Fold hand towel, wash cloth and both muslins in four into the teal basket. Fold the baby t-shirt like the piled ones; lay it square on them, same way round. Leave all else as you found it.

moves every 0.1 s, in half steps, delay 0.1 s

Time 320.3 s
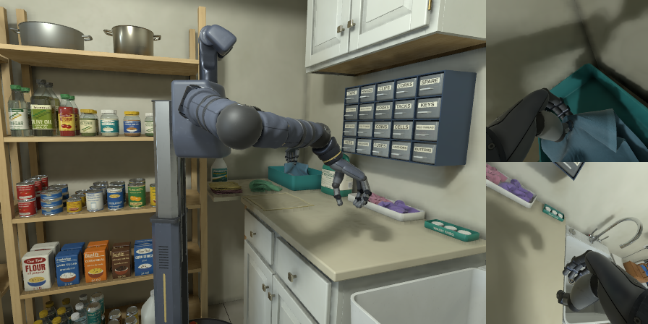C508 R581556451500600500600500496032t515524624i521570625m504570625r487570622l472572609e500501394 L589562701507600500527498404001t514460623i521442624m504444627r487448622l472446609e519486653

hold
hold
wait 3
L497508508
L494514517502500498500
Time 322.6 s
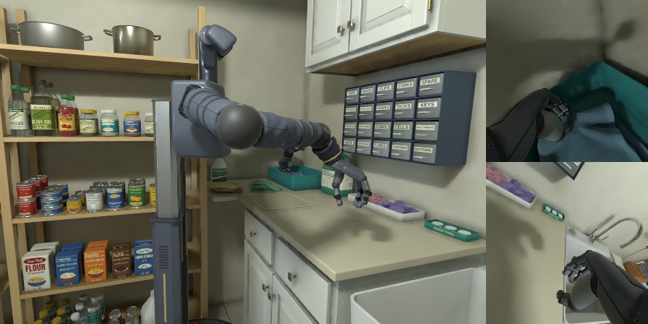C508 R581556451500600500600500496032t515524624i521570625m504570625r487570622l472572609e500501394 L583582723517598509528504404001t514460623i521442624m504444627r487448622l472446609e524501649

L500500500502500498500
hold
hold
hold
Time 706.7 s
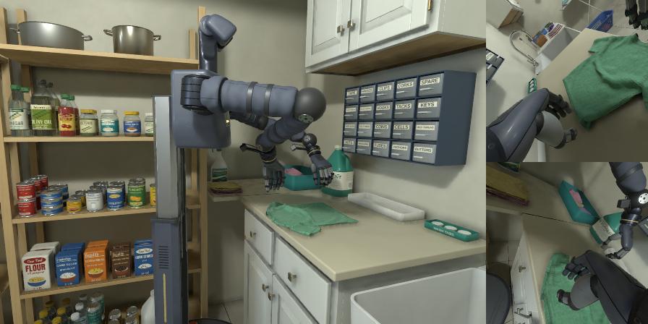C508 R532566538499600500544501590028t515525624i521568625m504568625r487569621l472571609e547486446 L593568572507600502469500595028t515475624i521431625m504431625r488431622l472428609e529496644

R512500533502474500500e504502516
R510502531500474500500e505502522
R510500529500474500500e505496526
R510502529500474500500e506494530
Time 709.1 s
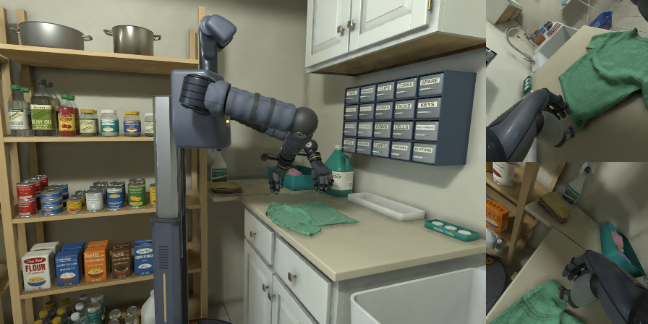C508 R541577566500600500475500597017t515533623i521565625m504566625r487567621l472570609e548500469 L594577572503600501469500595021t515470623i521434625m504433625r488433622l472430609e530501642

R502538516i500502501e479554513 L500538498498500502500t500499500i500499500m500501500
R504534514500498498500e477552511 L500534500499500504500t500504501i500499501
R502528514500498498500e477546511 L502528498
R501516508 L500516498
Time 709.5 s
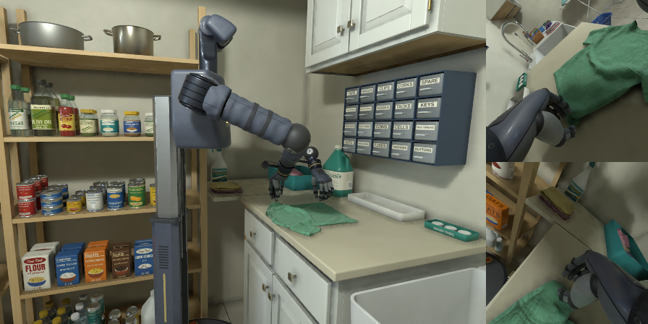C508 R541585569500600500473500596024t515528624i521566626m504567625r487567621l472570609e543512472 L594585572501600500469500595022t515471624i521433625m504434625r488433622l472430609e531505639

hold
hold
R498500500
hold
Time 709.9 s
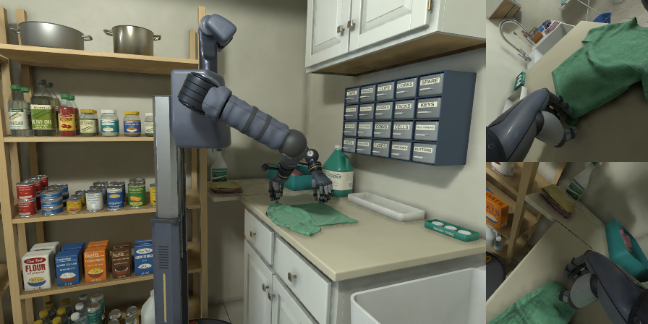C508 R541587570501600500473500596024t515527624i521566626m504567625r487567621l472570609e541515473 L594587571500600500470500595024t515473624i521434626m504434625r488433622l472430609e532506638

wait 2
L500500500
R500502498 L500502500
R500504498 L500506500
R500506500 L500506500
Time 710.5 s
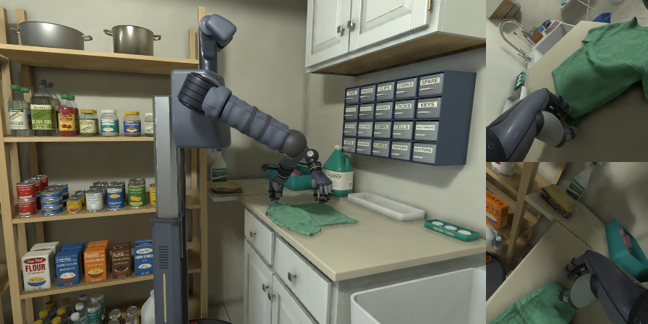C508 R541587570501600500473500596024t515527624i521566626m504567625r487567621l472570609e541515473 L594587572500600500470500595024t515473624i521434626m504434625r488433622l472430609e531506638

L500506500
R500502500 L500506500
L500506500
R500502500
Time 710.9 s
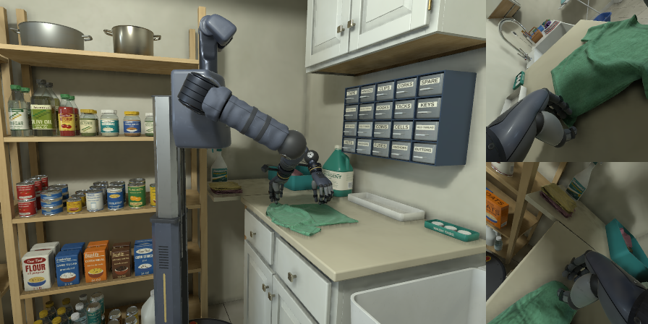C508 R541588570501600500473500596024t515527624i521566626m504567625r487567621l472570609e541516473 L594589572500600500470500595024t515473624i521434626m504434625r488433622l472430609e532507638

R500502500 L500502498
R500502500 L500504498
R500502500 L498504500
R500502500 L498504500
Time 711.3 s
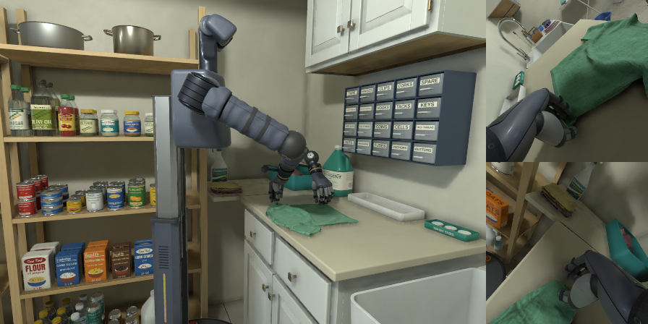C508 R541589570501600500473500596024t515527624i521566626m504567625r487567621l472570609e541516473 L594590571500600500470500595024t515473624i521434626m504434625r488433622l472430609e532507637

R500502500 L500504500
hold
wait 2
R500502498 L500502500
hold
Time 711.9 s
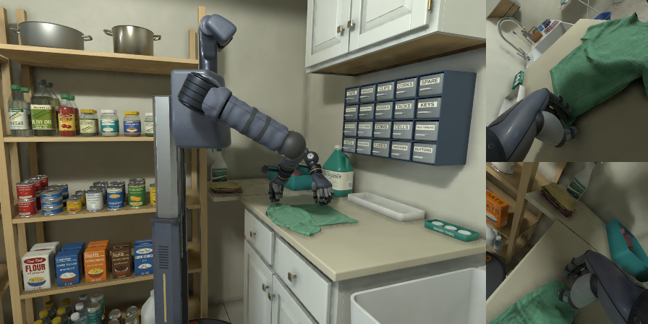C508 R541589570501600500473500596024t515527624i521566626m504567625r487567621l472570609e541516473 L594590571500600500470500595024t515473624i521434626m504434625r488433622l472430609e532508637

R500502500 L500504500
R500502500
R498504500 L500502500
L500504500
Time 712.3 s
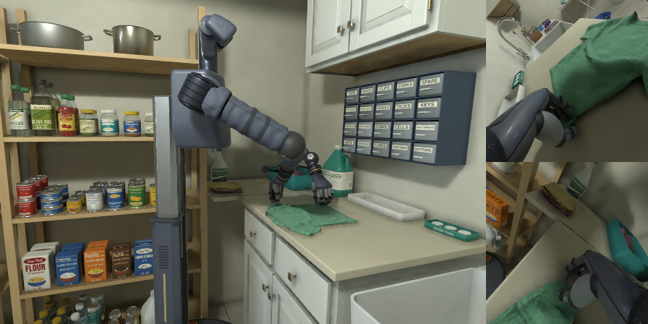C508 R541590570501600500473500596024t515527624i521566626m504567625r487567621l472570609e541517473 L594591571500600500470500595024t515473624i521434626m504434625r488433622l472430609e532508637

R500502500
L498504500
R500502500 Lm500499500
Li500499500
Lm500499501
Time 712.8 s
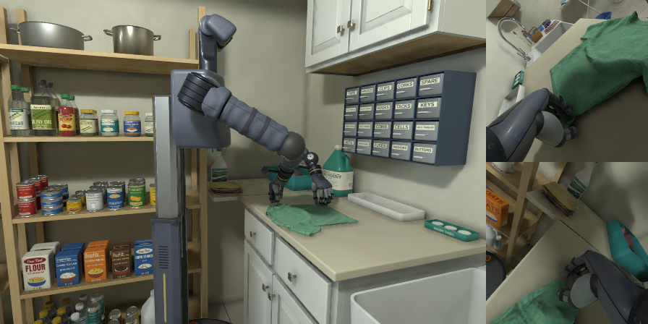C508 R541590570501600500473500596024t515527624i521566626m504567625r487567621l472570609e540517473 L594591571501600500469500595024t515473624i521434626m504434625r488433622l472430609e532508637

Li500498500
Ri500498500l500499500 Lt500499500i500500499r500501500l500501500
Rt500504501i500494500m500496501r500495500l500495500 Lt500495500i500504500m500505500r500505500l500505500
Rl500495500 Lr500505500
Rt500505500i500494500m500495500r500495500l500494500 Lt500495500m500505500r500505500l500505500
Rt500506500i500494500m500494500r500495500l500494500 Lt500496500i500504500m500505500r500505500l500505500
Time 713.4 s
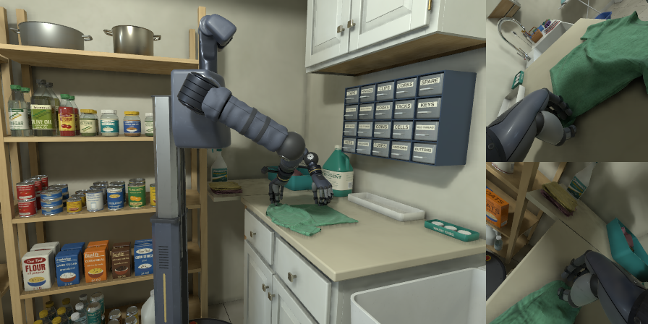C508 R541590570501600500473500596018t515530625i521561626m504564626r487564621l472566610e540517473 L594591571501600500469500595017t515470624i521437625m504437625r488437622l472434609e532508637

Rt500506500i500494500m500494500r500495500l500494500 Lt500496500i500505500m500505500r500505500l500505500
Rt500505500i500494500m500494500r500495500l500494500 Lt500496500m500505500r500505500l500505500
R500502500t500506499i500493499m500494499r500495500l500494500 Lt500496500i500505500m500505500r500506500l500505500
R500504500t500506500i500493499m500494500r500495500l500494500 L500506502t500495500i500505500m500505500r500506500l500505500
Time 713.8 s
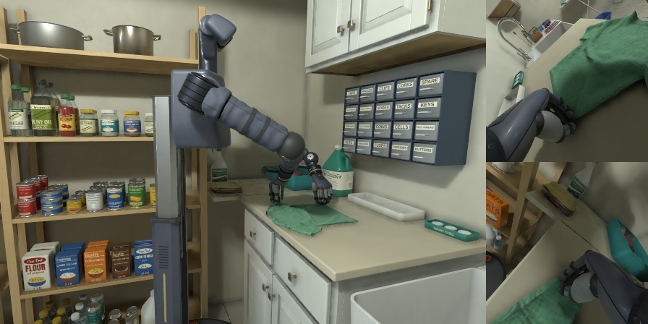C508 R541590570501600500473500596005t515536625i521555626m504557626r487558622l472558610e540517473 L594591571501600500469500595007t515465624i521442625m504443625r488443622l472440609e532508637

Rt500506500i500494499m500495500r500495500l500494500 Lt500495500i500505500m500505500r500506500l500505500
R500504500t500506500m500495500r500495500l500494500 Lt500495500i500505500m500505500r500506500l500505500
Rt500507499m500494499r500495500 Lt500493500i500506500m500505500r500505500l500505500
Rt500506498m500498499r500495500 Lt500492499i500507499m500506500l500505500
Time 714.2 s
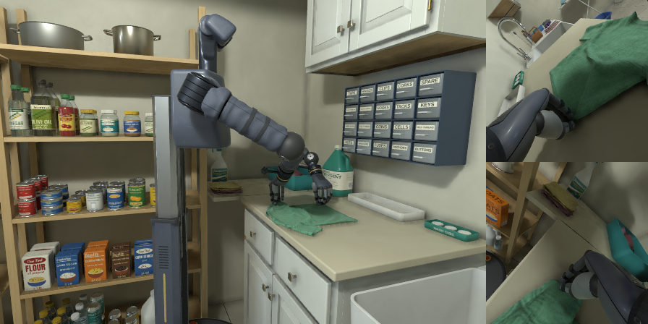C508 R541591570501600500473500596000t515540626i521549625m504552626r487552622l472551610e540517473 L594591571501600500469501595000t515462625i521446626m504448626r488450622l472446609e532508637

Rt501512496i499494498m500496498 Lt500493498i500504499m500502499
Rt501517494i499491497m501495497 Lt501485496i499507498m500504498
Rt501518493i499491496m501494497 Lt502480493i499510496m501506497
R502506502 L498506502t502479493i499511496
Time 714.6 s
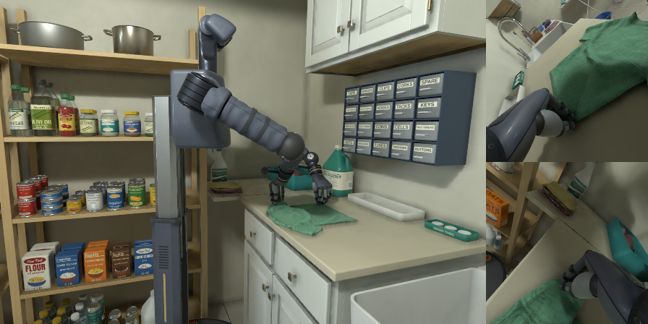C508 R541591570501600500473500596000t515541625i521549625m504551626r487547622l472549610e540517473 L594591571501600500470500595000t515462626i521448626m504449626r488453622l472451609e532508637

hold
Lt502480493
R500504500 L498508502500500502500
hold
hold
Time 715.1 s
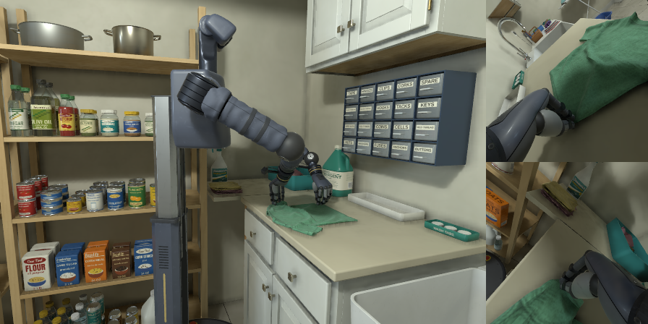C508 R541591570501600500473500596000t515542625i521549625m504552627r487547622l472549610e540517473 L594591571501600500469500595000t514461626i522450626m504450626r488453622l472451609e532508637

R500506500
L496506502
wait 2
R502504498
R501494494502500502500e494512487 L500500500502500502500
R503482492504498501500e491516477 L500494498504500503500
R504474487504498501500e497508474 L501488496504500503500
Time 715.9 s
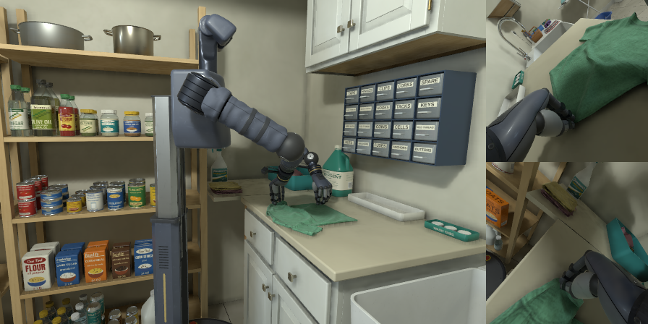C508 R541590570500600501473499596000t515542625i521550625m504552627r487547622l472549610e540518472 L594591571500600500469500595000t514461626i522450626m504449626r488453622l472451609e532508637

R506470483504498501500e503496475 L501484494504500503500
R506470481504500503500e505490473 L501482494506500501500
R506470481506500503500 L501484492506500501500
R507472477506498501500 L501486492506500503500
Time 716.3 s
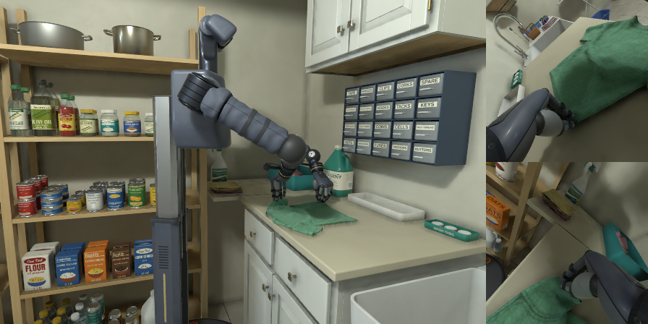C508 R542584567499600504472496596000t515542625i521550625m504552627r487547622l472549610e540518467 L594588571498600504469495595000t514461626i522450626m504449627r488453622l472451609e534506636

R507474475506498501500 L503486490508500503500
R508472471508498503500 L504488485510500503500
R510474467511498505500 L504488483511500505500
R511476462511500505500 L506488483511500505500
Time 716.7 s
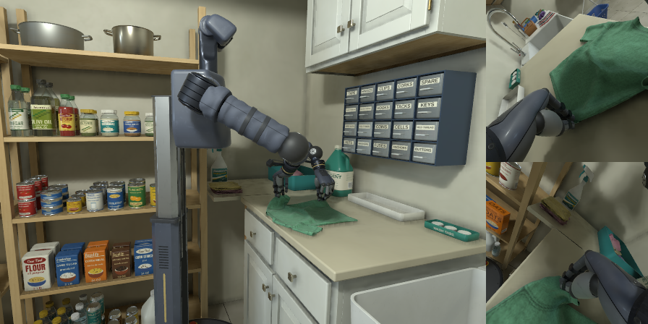C508 R544578562498600510471490595000t515542625i521550625m504552627r487547622l472549610e540517459 L595585569496599510469489595000t514461626i522450626m504449627r488453622l472451609e536504635

R511478460511498505500 L506488481513502504500
R513480458510498503500 L506492481513500504500
R513486458510498503500 L505494479512500502500
R515494456511500505500 L508496481512500502500
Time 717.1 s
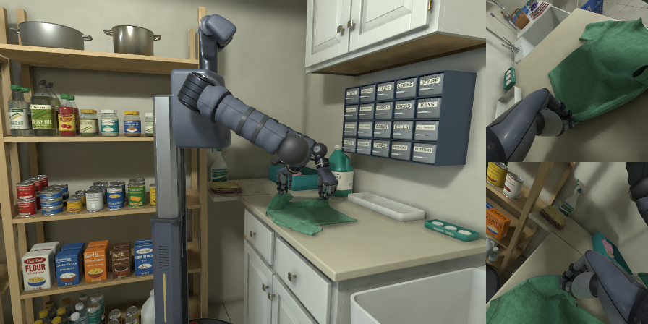C508 R547573554495598518470481594000t515542625i521550625m504552627r487547622l472549610e537518448 L596583565493598519470480593000t514461626i522450626m504449627r488453622l472451609e541502630

R513500456513500504500 L505500479513500504500
R515506456513500504500 L505502479513500504500
R515510456513500504500e473516465 L505502479515500504500
R515512456515500504500e474516469 L506504481515500504500
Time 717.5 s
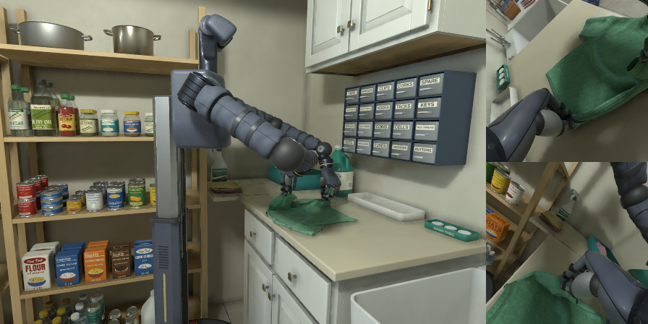C508 R550572544492596527471472591000t515542625i521550625m504552627r487547622l472549610e532521439 L597582561490595528471470591000t514461626i522450626m504449627r488453622l472451609e546501624

R513514456515500504500 L506504481513500504500
R513514458513500504500 L506504481512500502500
R513514462511500505500 L506506483512500502500
R512518464511500505500 L504506483513500504500
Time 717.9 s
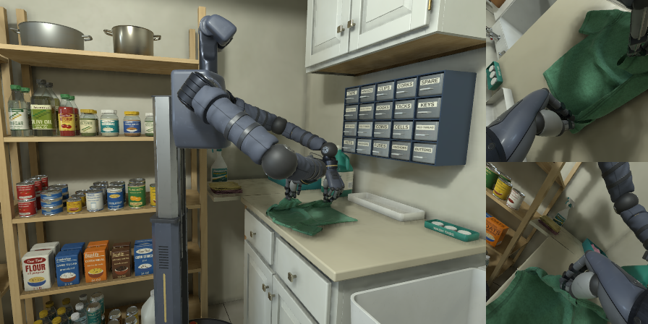C508 R553575535489592537472462588000t515542625i521550625m504552627r487547622l472549610e526525433 L598583557487592538472460587000t514461626i522450626m504449627r488453622l472451609e551501616

R510520467511500505500 L504506485513500504500t502480493
R508522469510500503500 L504506485510500503500
R508524471510500503500 L504508487510500503500
R507524475510500503500 L503510490510502503500
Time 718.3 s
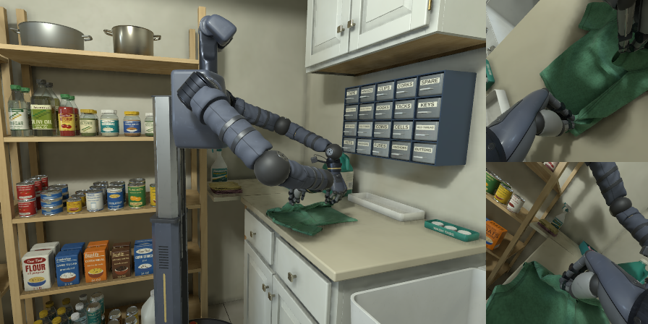C508 R555579528486589544473454584000t515542625i521550625m504552627r487547622l472549610e521529431 L599584554484588546473452583000t514461626i522450626m504449627r488453622l472451609e554502608

R507524477508500503500 L503510490508502503500
R507524479508500503500 L503508490508500503500
R506522483506500503500 L503508490508500501500
R503514490504500501500
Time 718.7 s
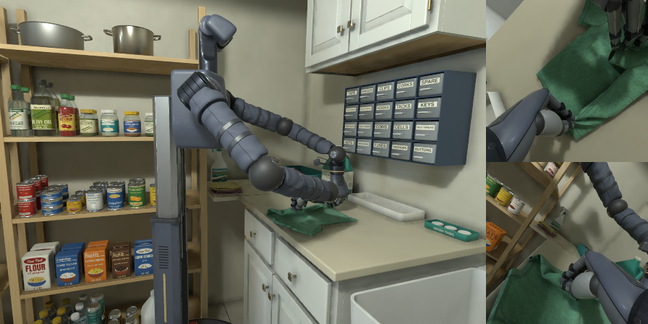C508 R556584523484585550474447581000t515542625i521550625m504552627r487547622l472549610e518532432 L600586552483584552475445580000t514461626i522450626m504449627r488453622l472451609e556503601

hold
hold
hold
hold
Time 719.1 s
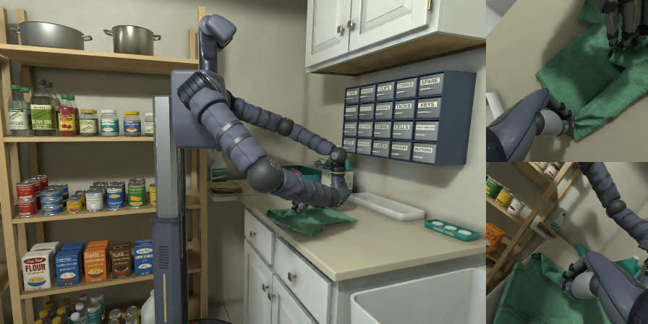C508 R557586522483584552475445580000t515542625i521550625m504552627r487547622l472549610e517533432 L600587552483583554475444579000t514460626i522450626m504449627r488453622l472451609e556503600

R502500498 L503502494502500502500
R501502496 L506502485
R501502494 L506502481504500501500
R501502494 L506502485
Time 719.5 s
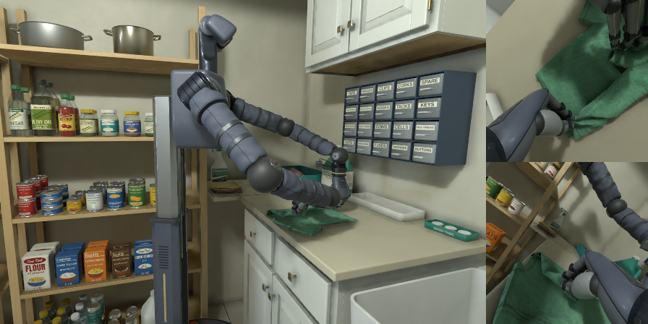C508 R557586522483584552475446580000t515542625i521550625m504552627r487547622l472549610e517533432 L601587550482582554475443578000t514460626i522450626m504449627r488453622l472451609e556503597

L503502492
L500500498e505494493
hold
L500498500500500500500
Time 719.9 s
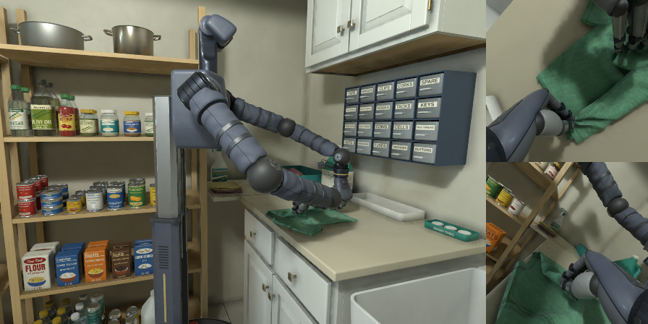C508 R557586521483584552475445580000t515542625i521550625m504552627r487547622l472549610e517533432 L601588548482581556476441577000t514460626i522450626m504449627r488453622l472451609e557503594

hold
Rt501510496i499496498m500498497r500505500l499504500 Lt502487495i498504498m500502497r499496500l499496501
Rt500496499i500508501m500508499r500510500l499511501 Lt501501498i499493500m499491499r500490500l499489501
Rt500486500i500516500m500509498r500518501l499518501 Lt501512499i499487500m500487500r499482500l500483501
Rt500482500i500514500m500515499r500514500l501517500 Lt502514499i500483499m500488499r500486500l501483500
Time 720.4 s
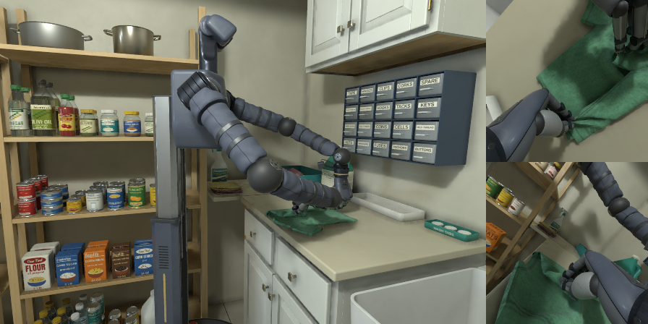C508 R557586521483584552475445580000t515543624i521552626m504554626r487551622l471553610e517533432 L601587548482581556476441577000t513461625i521449626m504447625r487449622l471447610e557503594

Rt500487500i500511499m500510500 Li500486500m500490500r501492499l501490499
Ri500505500r500505499l501505499 Lt500505500i500493500r501494500l501495499
Rt500499500i500502500 Li500498500m500497500r500496500
hold
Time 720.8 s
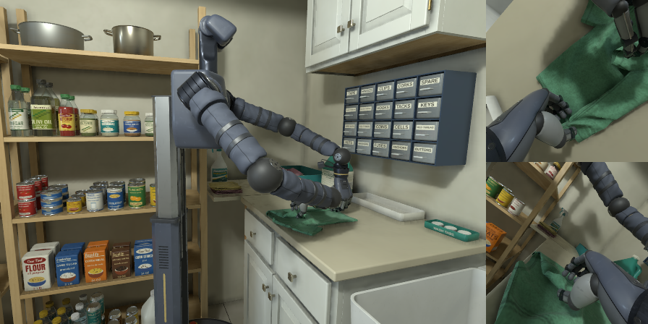C508 R557586521483584552475446580026t515526624i521567625m504567625r487566621l472570610e517533432 L601587548482581556476441577026t515474624i521432625m504433625r488435621l472431609e557503594

hold
hold
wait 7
R504494487t500503500i500499500r500499500l500499500 L503490490t500499500i500501500m500501500r500501500l500501500
R509486475t501507499i500497499m500499500e504484483 L506480481
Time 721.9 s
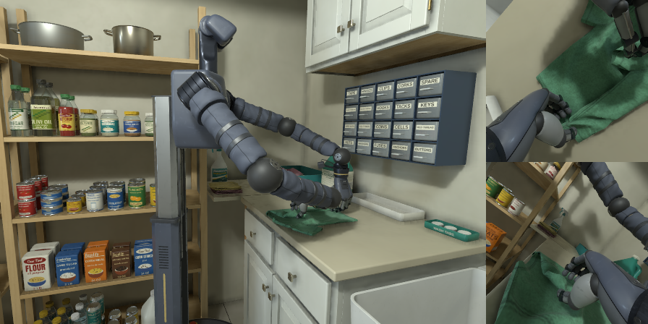C508 R557586521483584552475445580027t515526624i521568625m504568625r487568621l472570610e517533432 L601587548482581556476441577027t515474624i521432625m504432625r487432622l473430609e557503594

R510482467498498498500t500502500i500499500 L507476475
R510482467496498497500t500498500 L507476475496500499500i500501500
R508478469492496497500 L509472473489500495500
R508474471485494496500 L509470475483500492500
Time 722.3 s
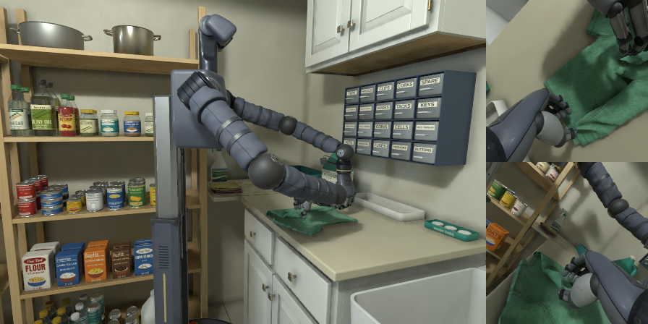C508 R560583513484585550473448581023t515528624i521567625m504567625r487567621l472570610e517530428 L603582543482582554475443579025t515473624i521433625m504433625r487433622l473431609e558501591

R507472473481494494500 L507472475481502490500
R507472473481494492500 L507472475478502489500
R507472473481494492500 L507474473478500489500
R506474471481494492500 L507478473479500491500
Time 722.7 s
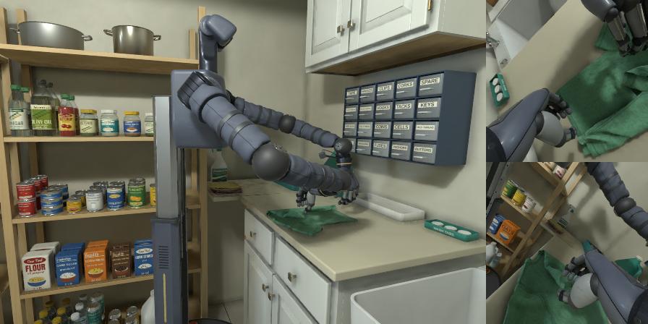C508 R561577507486592537467460586025t515527624i521567625m504567625r487567621l472570610e520523423 L605576537490591541472458586024t515473624i521434625m504433625r487433622l473431609e558499596

R506480469481492492500 L506484471479502491500
R506486469481492494500 L508490471479502491500
R506494469481492492500 L506496471479500491500
R508498467483490490500e511472491 L507498473479500493500
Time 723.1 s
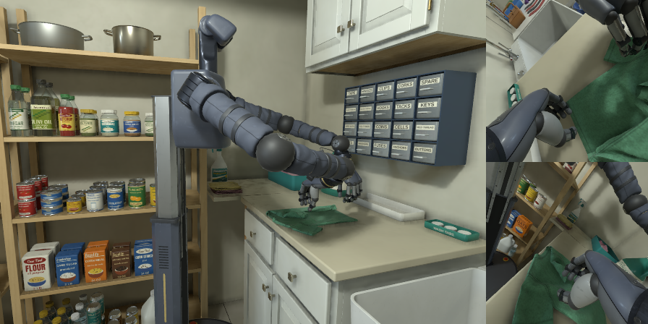C508 R563573500490597523460475588025t515527624i521567625m504567625r487567621l472570610e522517420 L607573530497596526470474592024t515473624i521434625m504433625r487433622l473431609e557500600

R508498465483490492500 L507500473481500494500
R506498467483490492500 L509500473483500494500
R506500469485490492500 L507500473483500494500
R506500469485490492500 L505500475483500494500
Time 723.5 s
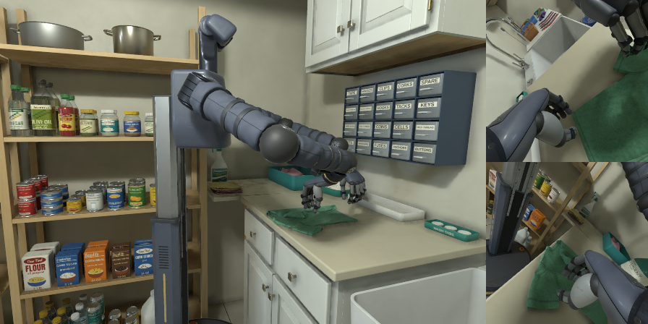C508 R565573492495599510452489587025t515527624i521567625m504567625r487567621l472570610e524512418 L609573523501599513470488594024t515473624i521434625m504433625r487433622l473431609e556503600

R506500471485492494500 L505500479485500496500
R505498475487494494500 L506500483487500496500e498504500
R502500486494496497500 L503500490492500497500
L501498496
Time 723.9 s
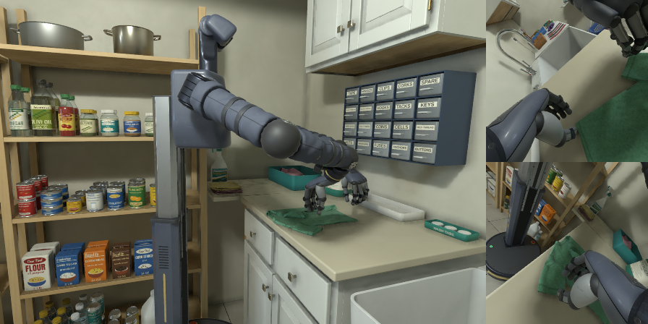C508 R566573486500600500447500585025t515527624i521567625m504567625r487567621l472570610e524509417 L611573518505600503469499595024t515473624i521434625m504433625r487433622l473431609e555506600

R500500500
hold
R500502500 L500504500
R502518500500494500500 L502520498500500502500
R502536502500490500500 L503536496499500504500
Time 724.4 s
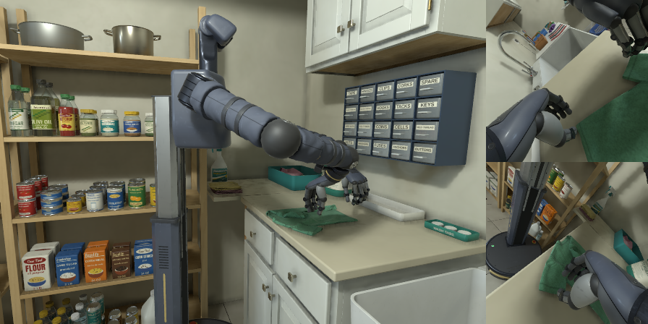C508 R566573486500600500447500585025t515527624i521567625m504567625r487567621l472570610e524508417 L611574518505600502469500595024t515473624i521434625m504433625r487433622l473431609e555506600

R502544502500488500500 L505544495499500504500
R504546501500488500500 L507544495499500504500
R504544500500488500500 L507544495499500504500
R502540500500488498500e511510521 L503540496499500504500
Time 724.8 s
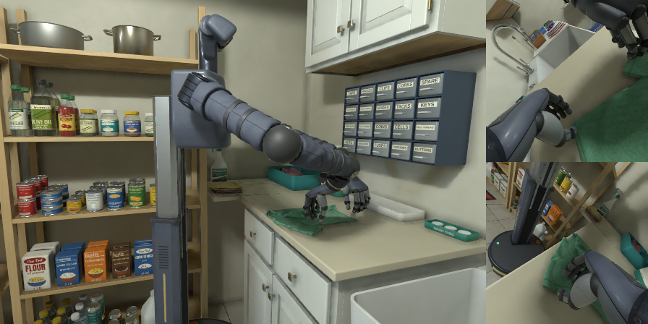C508 R567582486500600500440500580025t515527624i521567625m504567625r487567621l472570610e526512422 L612582517502600501469499595024t515473624i521434625m504433625r487433622l473431609e554511595

R500526500 L501524496
hold
L500500500
hold
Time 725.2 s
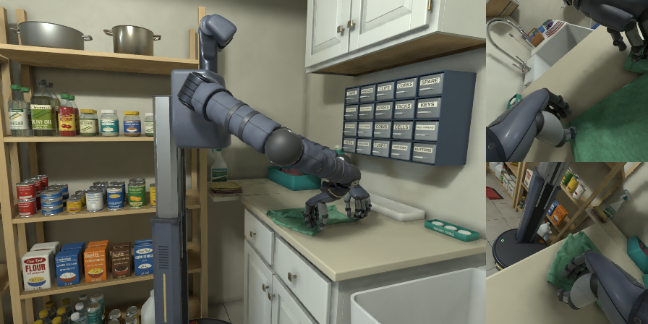C508 R567588486501600500436500577025t515527624i521567625m504567625r487567621l472570610e527514424 L612588516500600500469499595024t515473624i521434625m504433625r487433622l473431609e553514591

hold
R500502500 L500502500
L500506500
R500502500 L500508500
R500502500 L500508500
